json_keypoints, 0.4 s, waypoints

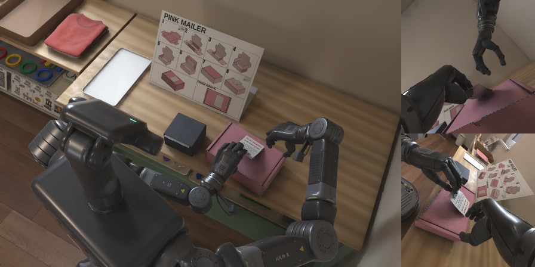R 547 -111 881, 0 0 -100, -2 100 0, 42, tips 15 18 124, 21 75 125, 4 75 125, -12 76 122, -27 78 109. L 462 -28 868, 85 11 -51, -51 -6 -86, 0, tips 15 -43 123, 21 -53 125, 4 -55 124, -12 -51 121, -27 -53 109. Base. Camera -82 -318 1924, 41 35 -84, 67 -74 1
{"right": {"points": [547.2, -111.5, 1001.3, 547.7, -141.7, 881.2, 546.7, -80.1, 881.5], "thumb": [15.2, 18.4, 124.2], "index": [20.9, 74.7, 125.5], "middle": [3.8, 75.3, 125.4], "ring": [-12.3, 75.7, 121.9], "little": [-27.3, 77.8, 109.3]}, "left": {"points": [360.0, -41.6, 929.1, 457.1, -28.9, 859.1, 467.3, -27.7, 876.3], "thumb": [15.1, -42.5, 123.5], "index": [20.5, -53.3, 124.8], "middle": [3.7, -54.9, 124.2], "ring": [-12.4, -50.9, 120.8], "little": [-27.3, -53.3, 109.1]}, "base": [0.0, 0.0, 0.000]}

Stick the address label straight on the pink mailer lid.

{"right": {"points": [532.3, -28.4, 970.2, 532.8, -58.5, 850.0, 531.8, 3.1, 850.3], "thumb": [15.2, 17.6, 124.4], "index": [20.9, 74.0, 125.0], "middle": [3.9, 75.0, 125.5], "ring": [-12.3, 75.5, 121.9]}, "left": {"points": [348.6, -42.5, 905.6, 445.6, -29.8, 835.5, 455.8, -28.6, 852.7], "thumb": [16.3, -50.8, 120.4], "index": [20.5, -44.3, 120.8], "middle": [4.3, -51.5, 122.5], "ring": [-12.7, -50.3, 120.3], "little": [-27.3, -52.8, 109.1]}}
